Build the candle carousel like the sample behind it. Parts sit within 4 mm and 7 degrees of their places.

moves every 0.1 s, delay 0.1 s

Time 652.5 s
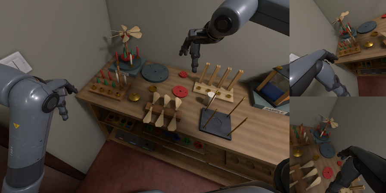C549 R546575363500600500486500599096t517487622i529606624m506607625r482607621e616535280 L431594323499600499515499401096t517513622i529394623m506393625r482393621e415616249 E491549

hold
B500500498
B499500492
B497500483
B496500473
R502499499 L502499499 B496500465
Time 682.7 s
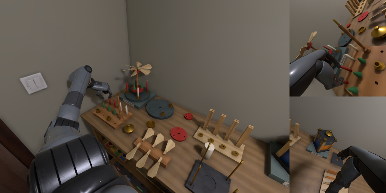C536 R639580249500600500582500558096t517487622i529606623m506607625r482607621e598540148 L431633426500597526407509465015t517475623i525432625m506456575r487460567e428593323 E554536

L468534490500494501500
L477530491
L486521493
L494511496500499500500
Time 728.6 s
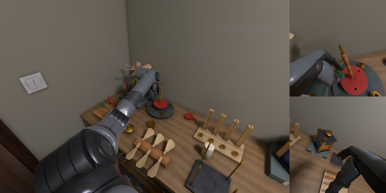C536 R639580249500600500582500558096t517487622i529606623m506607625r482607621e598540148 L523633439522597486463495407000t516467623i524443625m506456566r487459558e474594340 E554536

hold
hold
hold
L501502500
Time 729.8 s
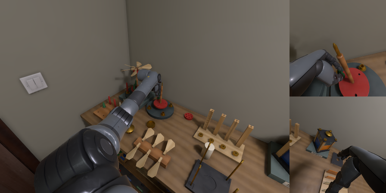C536 R639580249500600500582500558096t517487622i529606623m506607625r482607621e598540148 L524636441522597488463497407001t517466623i524443625m506455565r487458557e476595340 E554536

L500504499501500500500
L499506498502500499500
L499505499
hold
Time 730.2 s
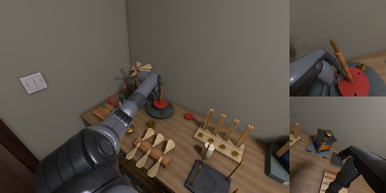C536 R639580249500600500582500558096t517487622i529606623m506607625r482607621e598540148 L524638440523597490463499407001t517466623i524443625m506455565r487458557e475597339 E554536

hold
hold
Lt501497499i500503499
L500500500500499500500t500500501i500501500
Lt500501500i500499500
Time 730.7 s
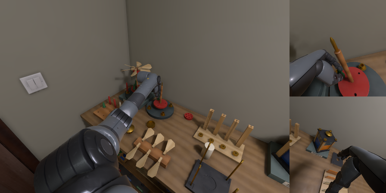C536 R639580249500600500582500558096t517487622i529606623m506607625r482607621e598540148 L524638440523597490463499407001t517467623i524443625m506455565r487458557e475597339 E554536

L500499500500501500500t500501500i500498500
L500493500t500502499i500498499
L500485500t500503500i500497500
L499481498t500508500i501491500m500501504r500501503
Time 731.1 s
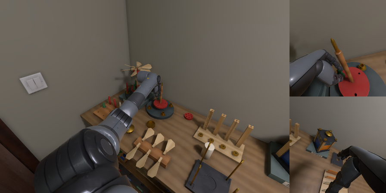C536 R639580249500600500582500558096t517487622i529606623m506607625r482607621e598540148 L524636440523597490463499407004t517469623i525441625m506455565r487458557e474596339 E554536

L495482495t500506500m500501506r500502506
L485485488502501501500m500501507r500502507
L474489480504503503500m500500506r500501505
L467495473507506505500r500500503
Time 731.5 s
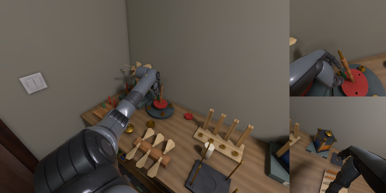C536 R639580249500600500582500558096t517487622i529606623m506607625r482607621e598540148 L520629437521597492462501408014t517475623i525432625m506456571r487460564e466600335 E554536

L466499470511509507500r500500502
L466502469512511508500m500500501
L467503469512511509500r500500501
L467504470513510509500
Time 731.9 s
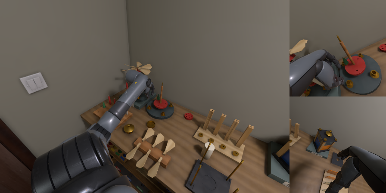C536 R639580249500600500582500558096t517487622i529606623m506607625r482607621e598540148 L505628425511599506449511415015t517475623i525432625m506456574r487460566e448608323 E554536

L467504470513510508500
L466504470512510508500
L466504471512510509500
L465505474512510509500
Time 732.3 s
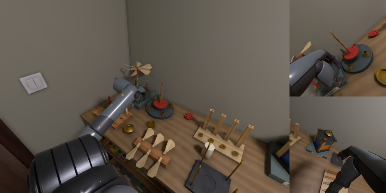C536 R639580249500600500582500558096t517487622i529606623m506607625r482607621e598540148 L490629412500597525435519426015t517475623i525432625m506456574r487460566e432611305 E554536

L463506477512510509500
L461507482513510508500
L460509487513511508500
L459511496512510508500
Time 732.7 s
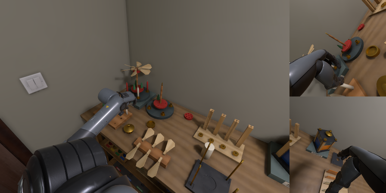C536 R639580249500600500582500558096t517487622i529606623m506607625r482607621e598540148 L473632404494589544422523442015t517475623i525432625m506456575r487460566e419607289 E554536

L458512505512509508500
L460513514511509508500
L464513521509508507500
L473510522506505504500
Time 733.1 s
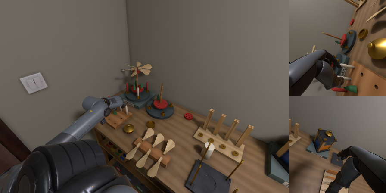C536 R639580249500600500582500558096t517487622i529606623m506607625r482607621e598540148 L455636408491579560412522458015t517475623i525432625m506456575r487460566e410597287 E554536

L482507518503502502500
L492503510
hold
hold
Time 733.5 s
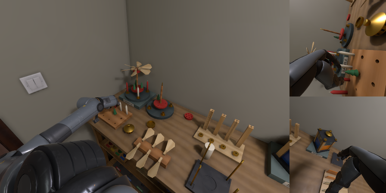C536 R639580249500600500582500558096t517487622i529606623m506607625r482607621e598540148 L449639414491577564410521461015t517475623i525432625m506456575r487460566e409593291 E554536

L500500499
hold
hold
L500501500
hold
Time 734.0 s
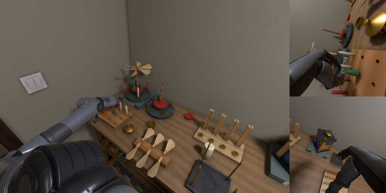C536 R639580249500600500582500558096t517487622i529606623m506607625r482607621e598540148 L449639414491577564410521461015t517475623i525432625m506456575r487460566e409593291 E554536

hold
hold
L502508497
L504517496500500501500
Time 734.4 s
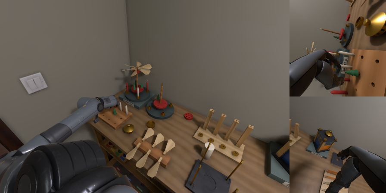C536 R639580249500600500582500558096t517487622i529606623m506607625r482607621e598540148 L449640414491577563410521461015t517475623i525432625m506456575r487460566e409594291 E554536

L502520497
L501517499
L500510500
L500504500
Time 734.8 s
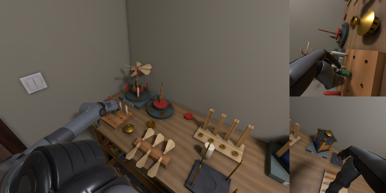C536 R639580249500600500582500558096t517487622i529606623m506607625r482607621e598540148 L449647413490577563410520461015t517475623i525432625m506456575r487460566e411596291 E554536

hold
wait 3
L500499500
hold
L500499500
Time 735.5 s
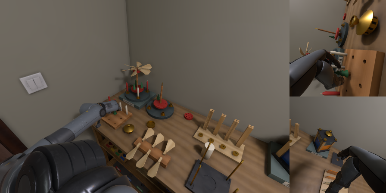C536 R639580249500600500582500558096t517487622i529606623m506607625r482607621e598540148 L450647413490577563410520461015t517475623i525432625m506456575r487460566e411596291 E554536

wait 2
Lt500496500i500505500
hold
Lt500496500i500505500
Lt500497500i500505500
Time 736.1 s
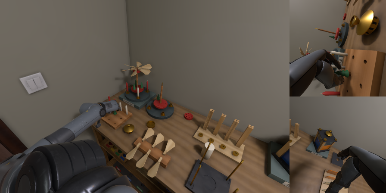C536 R639580249500600500582500558096t517487622i529606623m506607625r482607621e598540148 L450647413490577563410520461009t517472623i525436625m506456575r487460566e411596291 E554536

Lt500497500i500505500
Lt500497500i500505500
Lt500497500i500506500
Lt500497500i500506500
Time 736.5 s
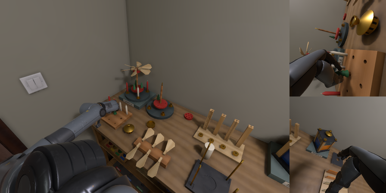C536 R639580249500600500582500558096t517487622i529606623m506607625r482607621e598540148 L450647413490577563410520461003t517469623i525441625m506456575r487460566e411596291 E554536

Lt500501500i500502499
Lt501496499i500505498m500500499r500500499
L499500500t501493498i500506497m500500497r500500497
hold
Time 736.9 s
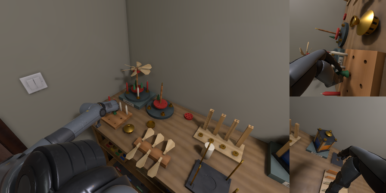C536 R639580249500600500582500558096t517487622i529606623m506607625r482607621e598540148 L450647413490577563410520461002t517469623i524444625m506456574r487460566e411596291 E554536

L500496499t501493498m500500497r500500497
L501488498m500500497r500500497
L506483492500499500500m500500497
L515481481500498500500t501494499m500500497r500500497
